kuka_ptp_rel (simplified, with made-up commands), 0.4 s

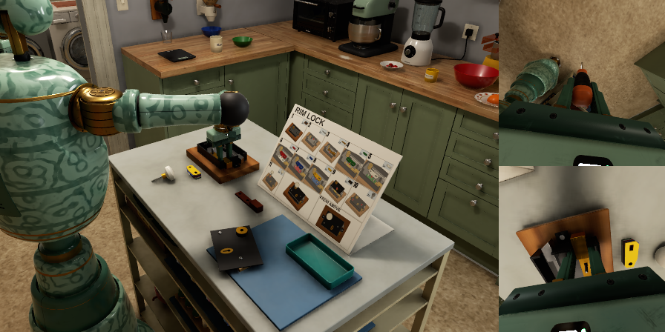R joints 93 61 -109 99 -118 83 -44, 456 -352 55, 1 0 -100, -86 51 0, 23. L joints -23 104 35 92 143 -117 144, 402 514 274, 0 -1 -100, 100 8 0, 28. Torso joints 387. Base. Camera -669 -955 797, 78 35 -52, 41 -91 0

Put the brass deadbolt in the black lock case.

R: PTP_REL {A1 -0.04, A2 -0.07, A3 -0.04, A4 -0.07, A5 -0.06, A6 0.03, A7 0.01}
R: GRIP(38.5)
L: PTP_REL {A1 -0.05, A2 0.02, A3 0.01, A4 -0.04, A5 -0.01, A6 0.04, A7 -0.05}
L: GRIP(0.0)
